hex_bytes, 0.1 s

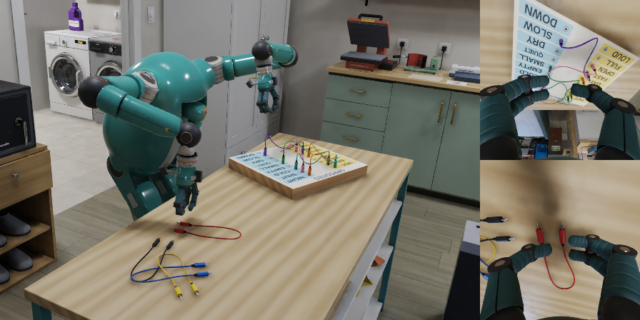R -127 660 1285, -3 100 -9, 26 9 96, 22, tips 0 -20 130, 12 19 131, -12 20 131. L 146 480 1802, 22 97 -12, 50 -1 87, 29, tips 0 24 130, 12 -23 131, -12 -23 131. Base. Camera 705, 2 35 94, 100 -6 0

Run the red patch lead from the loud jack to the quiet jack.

8047F4824800800800D2D800800800800800800800800800800800800800800800C47800800800800800800800800800800800800
